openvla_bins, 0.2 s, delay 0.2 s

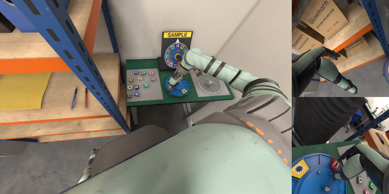R 161 -60 651, 5 39 92, -81 55 -18, 19, tips 13 17 104, 13 61 106, 5 37 56. L -313 403 703, -4 45 89, 42 82 -40, 81, tips 13 10 103, 18 -89 104, 3 -90 105. Base. Camera 902, 4 -45 -89

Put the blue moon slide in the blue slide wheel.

126 127 123 128 126 129 66 128 128 128 128 128 128 128 127 129 128 128 128 128 128 128 255 128 128 128 128 128 128 128 128 128 128 128 128
